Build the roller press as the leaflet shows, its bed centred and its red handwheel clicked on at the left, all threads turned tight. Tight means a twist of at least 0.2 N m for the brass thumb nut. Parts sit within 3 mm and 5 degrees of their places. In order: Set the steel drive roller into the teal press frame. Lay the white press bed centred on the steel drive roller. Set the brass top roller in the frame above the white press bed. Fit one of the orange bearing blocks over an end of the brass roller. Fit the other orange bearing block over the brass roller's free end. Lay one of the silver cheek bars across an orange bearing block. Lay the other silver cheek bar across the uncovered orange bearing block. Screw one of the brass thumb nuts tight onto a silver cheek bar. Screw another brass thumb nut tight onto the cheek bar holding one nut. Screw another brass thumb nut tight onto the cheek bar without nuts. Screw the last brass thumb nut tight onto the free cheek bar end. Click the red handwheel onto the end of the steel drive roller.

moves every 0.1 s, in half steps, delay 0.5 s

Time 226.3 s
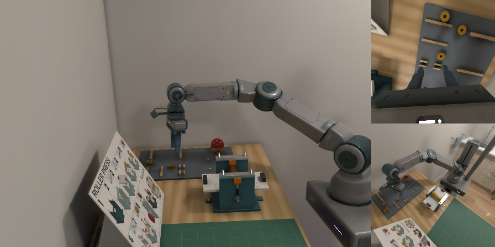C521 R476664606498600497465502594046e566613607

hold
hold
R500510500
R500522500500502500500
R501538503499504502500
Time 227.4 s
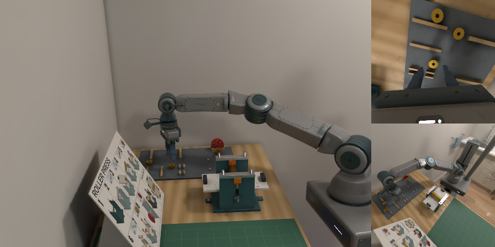C521 R474673609500600500466500594046e562619605

hold
R501500498
R501500498500500500470
hold
hold
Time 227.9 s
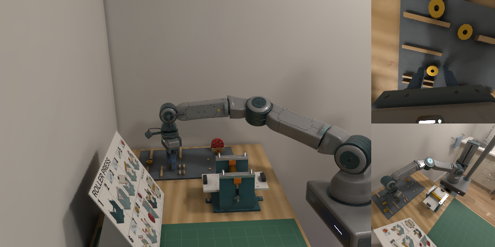C521 R474683609500600500466500594046e562623608

hold
hold
hold
R500484500
R500466500500498500500
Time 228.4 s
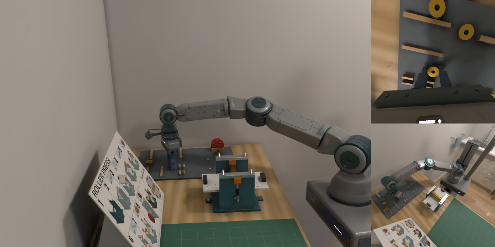C521 R474683609500600500467500594026e562623608

R504438497502480501500
R507416495502456501500
R515400485500436500500
R522400476500424500500
R535406465500414500500
R544416458500408500500
R549432452500404500500e542460523
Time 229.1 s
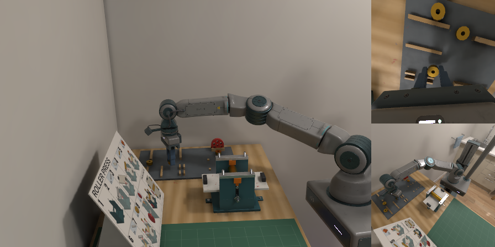C521 R474676609500600500461500592026e563620606

R551446448500402500500
R555456446498402499500
R558464440498402499500
R561474438500404500500
R566480434500404500500
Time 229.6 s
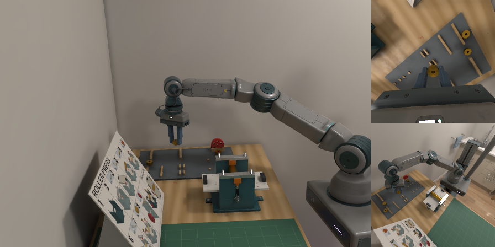C521 R481651602499600500410499544026e569607606

R571486429498406499500e528496524
R573494426499410497500e521504523
R572506428499422497500
R565514431498434499500
R549518449498452499500
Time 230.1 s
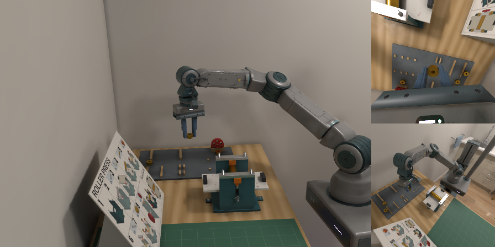C521 R496640587499600500410499457026e579599613

R531516469500472500500
R513510484500488500500
R505504496498496499500
hold
hold
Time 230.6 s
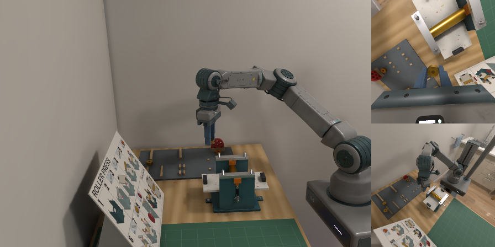C521 R516640566500600500469500405026e586599619

hold
R503504499
R505506498
R506508497
R506508497
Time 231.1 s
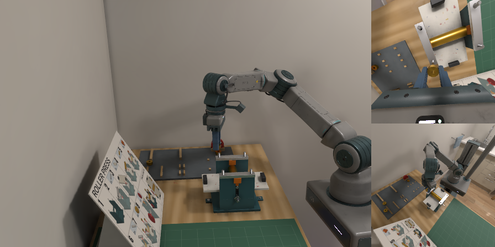C521 R519642564500600499478499403026e586600620

R508510498501500498500
R505510498
R503510499
R500510500
R499512502
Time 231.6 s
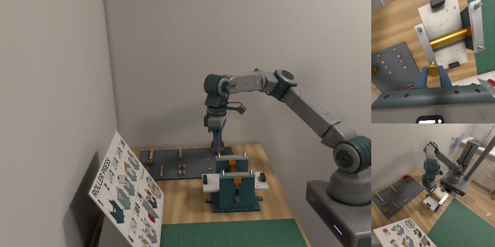C521 R520644563500600499477499403026e587601620

R500512500
R500510500
R500510500
R500512500
R500508500
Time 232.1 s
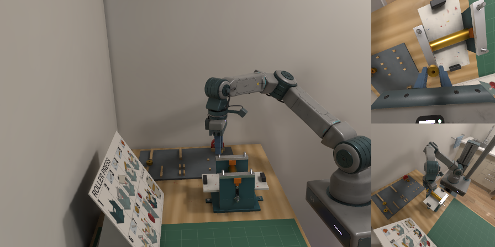C521 R520646563501600500477500403026e587601621

R500500500
hold
hold
hold
hold
hold
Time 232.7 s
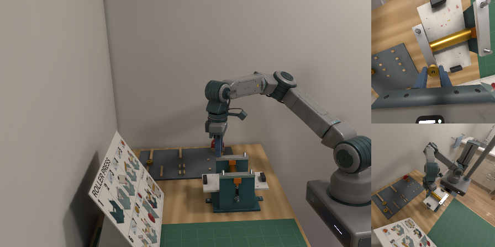C521 R521648563501600500477500403026e586602621

R498500499500544500500
R498500499500586500500
R498500499502606501500
R498500499502608501500
R500500500500606500500
R500502500501606498500e518460476
R498502499503606499500
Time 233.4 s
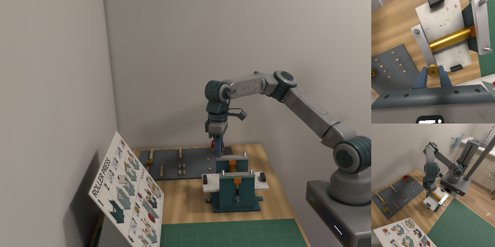C521 R521648563501600500466500406026e587601621

R498502499503608499500
R499502497501608498500
R499502497501602498500
R499502497501576498500
R499502497501550498500
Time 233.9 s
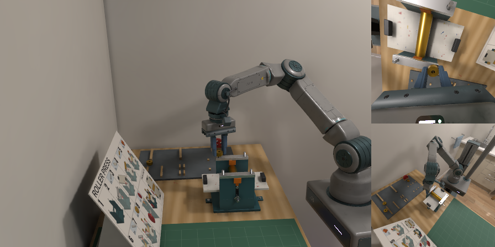C521 R521648563500600499403500475026e593589615

R499502497500538500500
R499502497500536500500
R499502497500534500500
R499502497500538500500e501492489
R499502497501564498500
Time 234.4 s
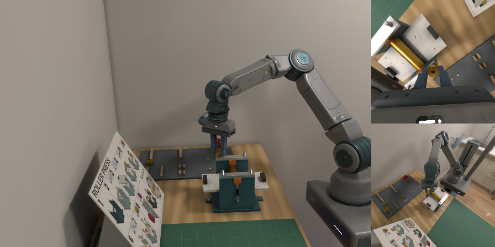C521 R521648563500600500423500563026e598577605

R499502497501590498500
R499502497501602498500
R499504497500606500500
R499504497503606499500e507480463
R499504497503606499500e502492480
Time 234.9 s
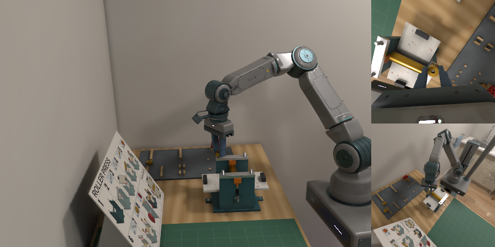C521 R520648563500600500451500587026e599574601

R499504497501606498500e499500497
R499504497501608498500e496502503
R499504497501608498500e497500501
R499504497501606498500e498500499
R499504497501606498500e497502501
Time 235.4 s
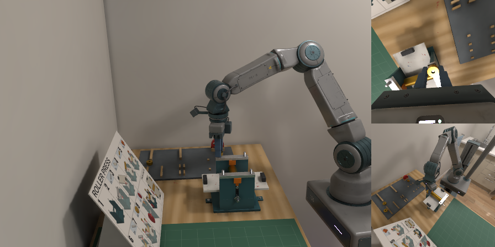C521 R520648564500600500533500594026e601568592

R499504497501598498500e496504503
R499502497501562498500
R499504497501524498510
R499504497501504498509
hold
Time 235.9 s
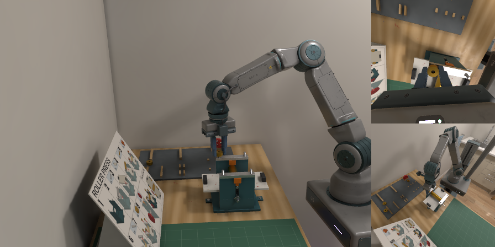C521 R520648564500600500599500515026e602568591

hold
R500498500500492500500
R500500500500454500500e495512525
R500500500498414499500
R501500503498394499500
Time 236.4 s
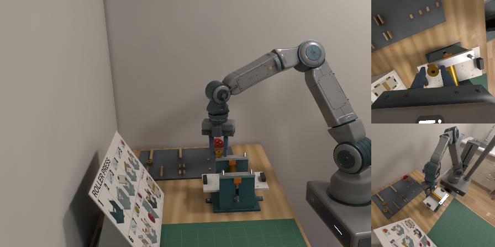C521 R520649563500600500597500477035e601568591

R500500500499392502500
R500500500499392502500e488534546
R500500500499390502500
R500500500498390499500
R502498501500390500500e481542542
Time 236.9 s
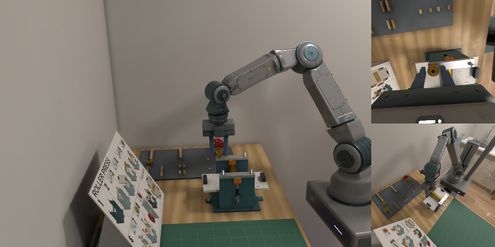C521 R520649563501600500598499519035e600571597

R499500502500390500500
R499500502500392500500
R501500498498392499500
R501500498498390499500e479548534
R500500500497390501500
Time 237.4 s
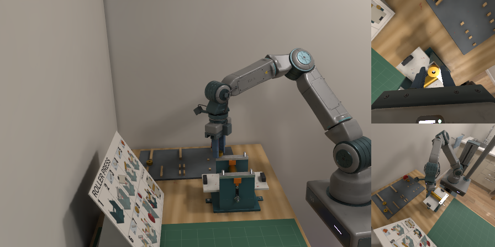C521 R520649563500600500546500589035e597579606

R500500500499390502500
R500500500500392500500e480546521
R500500500500392500500
R499500502498390499500
R500500500500390500500
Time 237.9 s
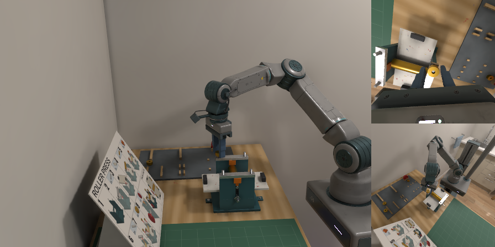C521 R520649563501600500449500586035e592591616

R500500500500390500500e488522505
R501500498500390500500
R500500500500392500500e499502502
R500502500500392500500e502498501
R500500500500390500500e503494499
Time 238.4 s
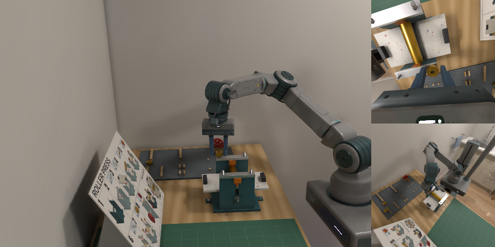C521 R520648563501600500400501493035e585604622

R500500500498390499500e497504501
R500500500498390499500e500500500
R500500500500398500500
R500498500500436500500
R500500500500476500500
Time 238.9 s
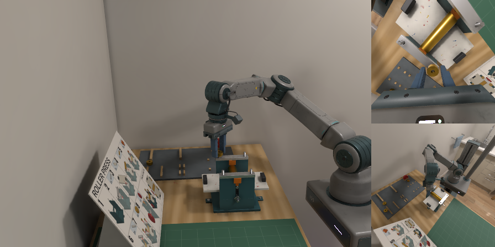C521 R520649563500600500444500417035e585606623

hold
hold
R500500500500500500480
hold
hold
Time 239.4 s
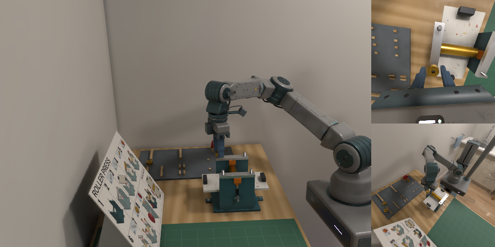C521 R520649563501600500529499404035e584608623

hold
hold
hold
R500500500500546500500
R500500500500590500500
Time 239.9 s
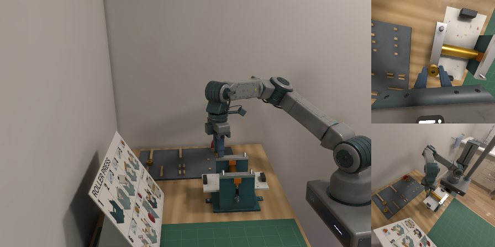C521 R520649563501600500530500404026e584608623

R500500500500608500500
R500500500501608498500
R500500500503610499500e519458483
R500500500503610499500
R500500500501610498500
R501500498501610498500
R499500497503610499500
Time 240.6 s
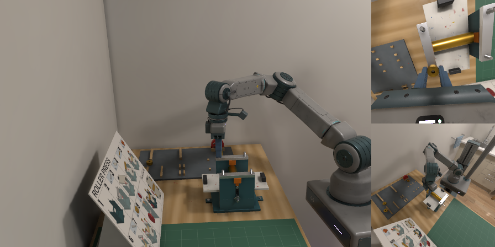C521 R520649563500600500478500402026e587602622

R499500497503608499500
R499502497501608498500
R499502497501610498500
R499502497501610498500e516464463
R499502497501604498500
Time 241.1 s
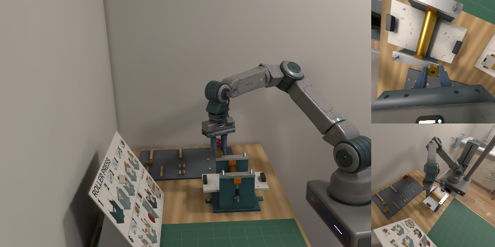C521 R520649563500600499406500466026e592590616

R499502497500580500500
R499502497500552500500
R499502497501538498500
R499502497501536498500
R499502497500536500500
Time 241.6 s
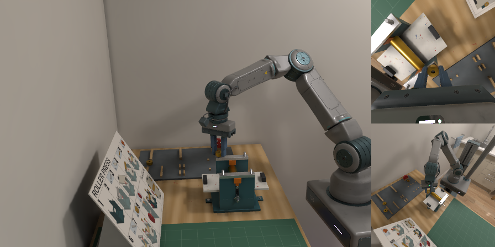C521 R521649564500600500421500562026e597578606

R499502497500540500500
R499502497500564500500
R499502497500592500500
R499502497503606499500e506480464
R499502497503608499500e502490480
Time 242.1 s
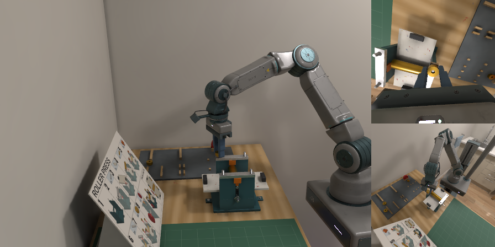C521 R521649564501600500463500593026e599573600

R499502497501608498500e497498496
R499502497501610498500e497502501
R499502497501610498500e496502498
R499502497501610498500e497500496
R499502497503608499500e496502500
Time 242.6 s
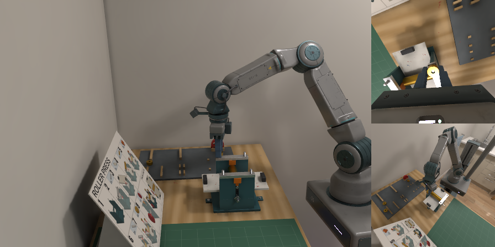C521 R521649564500600500530500595026e601568592

R499502497501602498500e496502500
R499502497501564498500
R499502497501524498510
R499502497499504497509
hold
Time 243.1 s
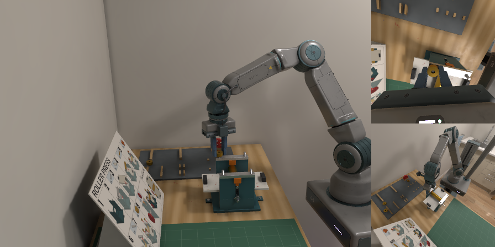C521 R521649563500600499597500526026e602568591

R500500500500498500500
R502500501500490500500
R500500500500454500500e495512525
R499500502500416500500
R501500503499396502500
